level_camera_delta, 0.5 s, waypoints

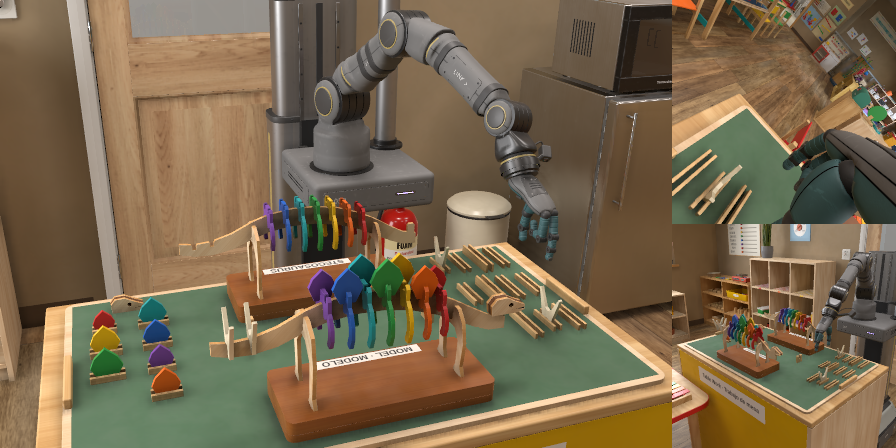R 336 502 1104, -1 100 0, 32 1 -95, 45, tips 13 0 104, 13 79 106, 5 36 62. Base. Camera 653, 0 39 92, 100 0 0

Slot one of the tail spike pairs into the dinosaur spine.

R532577487500500499500t500500500i500500500m500500500 B500500500
